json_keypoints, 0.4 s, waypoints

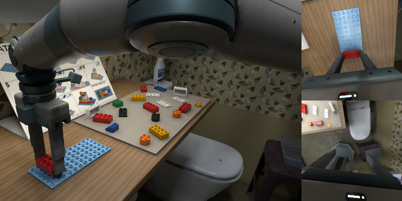R 407 -167 322, 0 0 -100, 0 -100 0, 128. L 507 692 35, 0 0 -100, -97 -23 0, 62. Camera 32 829 385, 66 -65 -38, -68 -73 5
{"right": {"points": [406.8, -166.9, 442.0, 406.6, -93.0, 321.9, 406.5, -241.0, 322.1]}, "left": {"points": [507.2, 691.5, 154.9, 466.9, 681.9, 35.0, 547.1, 701.2, 34.9]}}

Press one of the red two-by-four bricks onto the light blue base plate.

{"right": {"points": [406.6, -167.0, 442.0, 406.5, -93.1, 322.0, 406.4, -241.1, 322.1]}, "left": {"points": [507.3, 691.0, 146.8, 471.9, 682.7, 26.8, 542.3, 699.5, 26.7]}}
